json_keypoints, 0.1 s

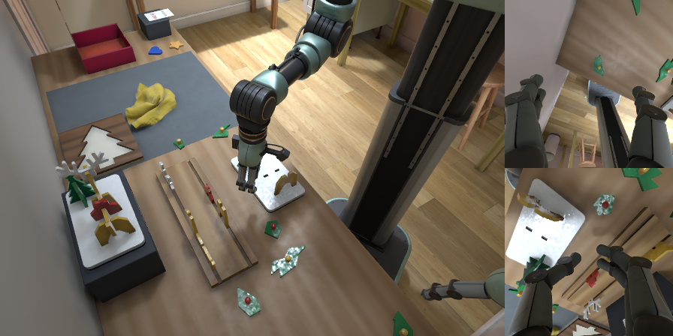R 374 -264 127, 3 1 -100, 96 29 3, 22, tips 0 -20 145, 12 19 147, -12 19 146. L 470 219 247, 0 0 -100, 0 -100 0, 126, tips 0 75 145, 12 -74 147, -12 -74 147. Base. Camera 778 23 762, -53 -37 -76, -58 81 0
{"right": {"points": [370.0, -265.9, 246.8, 353.8, -270.6, 126.2, 393.9, -258.3, 127.6], "thumb": [0.0, -19.9, 145.0], "index": [11.5, 19.1, 146.6], "middle": [-11.5, 19.2, 146.1]}, "left": {"points": [470.0, 219.2, 366.5, 469.8, 146.2, 246.5, 469.8, 292.3, 246.6], "thumb": [0.0, 75.2, 145.4], "index": [11.5, -74.1, 146.5], "middle": [-11.5, -74.1, 146.5]}, "base": [0.0, 0.0, 0.000]}

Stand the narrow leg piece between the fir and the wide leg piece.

{"right": {"points": [395.7, -276.4, 246.9, 379.7, -278.8, 126.2, 421.5, -273.7, 127.9], "thumb": [0.0, -20.4, 144.9], "index": [11.5, 19.2, 146.5], "middle": [-11.5, 19.4, 146.1]}, "left": {"points": [469.8, 219.1, 366.5, 469.7, 146.1, 246.5, 469.7, 292.2, 246.5]}, "base": [-0.1, 0.0, 0.000]}
